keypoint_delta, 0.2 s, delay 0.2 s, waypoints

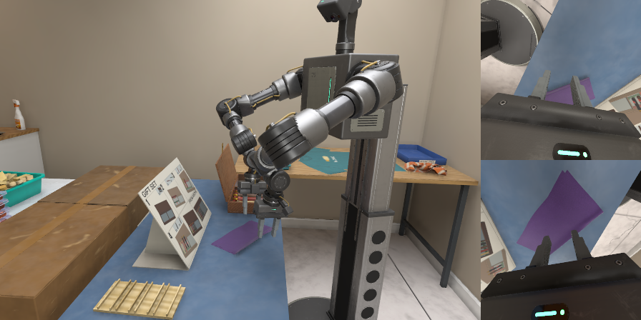R 50 532 1138, -2 98 -21, 96 8 26, 40. L 98 533 960, -10 99 6, -96 -9 -27, 40. Base. Camera 622, 0 27 96, 100 -1 0

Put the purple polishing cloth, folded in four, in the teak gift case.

R442507486535504488515499530 L493509551496499501476494542 B500500501
